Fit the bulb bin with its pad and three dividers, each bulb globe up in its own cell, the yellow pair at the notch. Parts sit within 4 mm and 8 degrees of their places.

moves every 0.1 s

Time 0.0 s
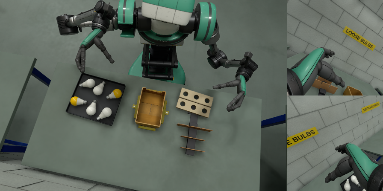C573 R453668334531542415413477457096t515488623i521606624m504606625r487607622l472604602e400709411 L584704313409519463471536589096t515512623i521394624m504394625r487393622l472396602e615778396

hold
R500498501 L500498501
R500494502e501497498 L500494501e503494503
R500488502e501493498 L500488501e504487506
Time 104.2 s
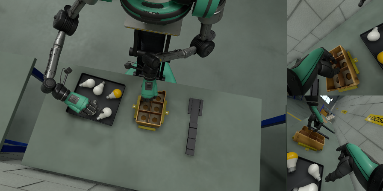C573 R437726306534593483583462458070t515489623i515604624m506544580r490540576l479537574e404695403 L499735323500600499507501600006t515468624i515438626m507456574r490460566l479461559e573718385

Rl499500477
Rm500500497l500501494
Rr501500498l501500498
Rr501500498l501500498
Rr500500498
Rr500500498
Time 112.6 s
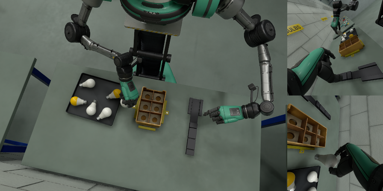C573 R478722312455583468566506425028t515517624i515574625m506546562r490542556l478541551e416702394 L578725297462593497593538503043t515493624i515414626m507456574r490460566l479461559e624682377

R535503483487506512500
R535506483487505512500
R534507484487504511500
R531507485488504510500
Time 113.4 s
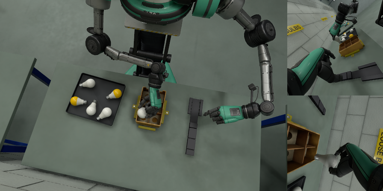C573 R498725301434559455557500418028t515517624i515574625m506546562r490542556l478541551e442705382 L578725297462593497593538503043t515493624i515414626m507456574r490460566l479461559e624682377

L499499500
hold
hold
hold
R501508501499500500500
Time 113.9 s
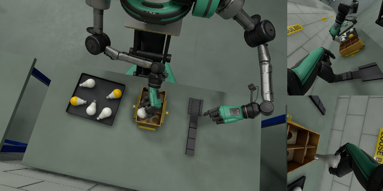C573 R498725301434560454557500418028t515517624i515574625m506546562r490542556l478541551e442705382 L577725297462593497593538503043t515493624i515414626m507456574r490460566l479461559e624682377

R501517501
R500523501499500500500e498502504
R500524501499500500500
R500524501
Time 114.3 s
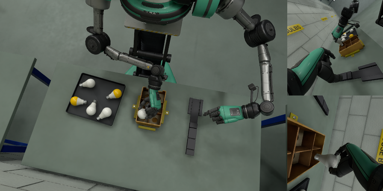C573 R498733301434559454557499418028t515517624i515574625m506546562r490542556l478541551e442706383 L577725297462593497593538503043t515493624i515414626m507456574r490460566l479461559e624682377

R500523501
R500519501
R501516500
R500510500
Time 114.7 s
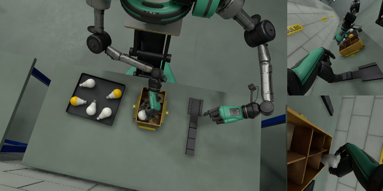C573 R499742301434559454557499418028t515517624i515574625m506546562r490542556l478541551e443708385 L577725297462593497593538503043t515493624i515414626m507456574r490460566l479461559e624682377

Rt502512498i501488498r500501500
hold
hold
R500500500
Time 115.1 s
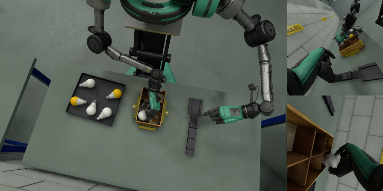C573 R498743301434559454557499418027t516518624i515574625m506546562r490543556l478541551e443708385 L577725297462593497593538503043t515493624i515414626m507456574r490460566l479461559e624682377

R500503500
R500505500
R500505500500499500500
R500505500
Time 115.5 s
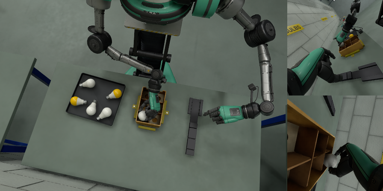C573 R499745301434559453557499418027t516518624i515574625m506546562r490543556l478541551e443708386 L577725297462593497593538503043t515493624i515414626m507456574r490460566l479461559e624682377

R500505501
R500505501
R500505500
R500504500
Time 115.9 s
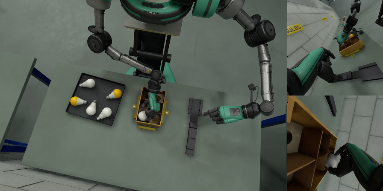C573 R498747301434559453557499418027t516518624i515574625m506546562r490543556l478541551e443709386 L577725297462593497593538503043t515493624i515414626m507456574r490460566l479461559e624682377

hold
Rt500506499i501494499
Rt501500500i500499500
Rt500499500i500501500
Rt500499500i500502500
Rt500498500i500502500
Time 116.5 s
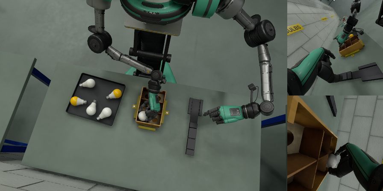C573 R499748301434559453557499418030t516516624i515576626m506546562r490543556l478541551e443709386 L577725297462593497593538503043t515493624i515414626m507456574r490460566l479461559e624682377

Rt500498500i500502500
hold
Rt499500500i500502500m500499505r500498503l500500503
Rm500499506r500499503l500499503
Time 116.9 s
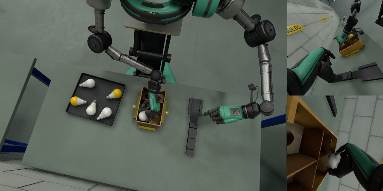C573 R499748301434559453557499418033t516514624i515578626m506545564r490543557l478541551e443709386 L577725297462593497593538503043t515493624i515414626m507456574r490460566l479461559e624682377

Rm500500506r500498507l501498506
Rm500500506r500500504l500499504
Rm500499505r500500504l500500503
Rm500499504r500500502l500500502
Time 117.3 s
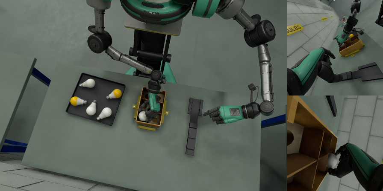C573 R499748301434559453557499418032t515514624i515579625m506544572r490541563l478540557e443709386 L577725297462593497593538503043t515493624i515414626m507456574r490460566l479461559e624682377

R499495500r500500502
R499486500m500500501
R497479501t500495500i500506500r500499501l501500501
R492476503t499493500i500507500r500499501e489496497
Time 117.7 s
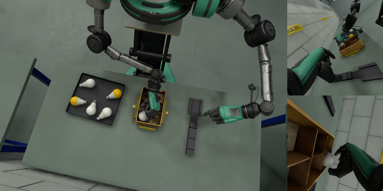C573 R498743301434559453558499418034t515513624i515580626m506544574r490541565l478539558e442708386 L577725297462593497593538503043t515493624i515414626m507456574r490460566l479461559e624682377

R481479506501500499500e479495501
R468488511502500498500t500497500r500500501l500500501e467496510
R458499515502499498500
R454509516502499498500
